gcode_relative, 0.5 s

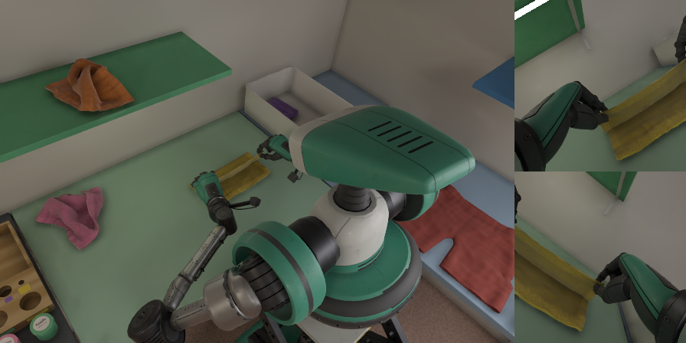R 519 -199 77, 64 15 -75, 73 16 66, 0, tips 16 40 123, 17 55 125, 6 45 63, -10 43 56, -22 42 51. L 512 33 78, 61 -27 -74, -74 12 -66, 0, tips 16 -37 126, 22 -53 126, 4 -51 125, -13 -47 121, -28 -49 109. Base. Camera -160 515 1015, 48 -50 -72, -65 -76 9

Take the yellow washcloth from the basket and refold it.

T1 G91 G1 X-20.2 Y-1.3 Z-31.7 A0.5 B-2.6 C0.3 S0.0
T2 G91 G1 X-21.8 Y-1.9 Z-30.6 A-0.4 B-2.2 C0.4 S0.0
